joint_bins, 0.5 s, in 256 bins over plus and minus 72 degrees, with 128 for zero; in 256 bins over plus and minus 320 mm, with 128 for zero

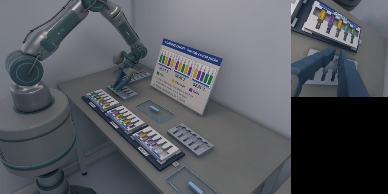R joints 9 49 97 15 67 -15, 486 -17 71, -47 31 -83, 14 95 28, 13. Torso joints 252. Base. Camera -257 -972 718, 61 60 -52, 69 -72 -1

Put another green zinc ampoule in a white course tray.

121 136 118 133 129 132 37 128 128 128 128
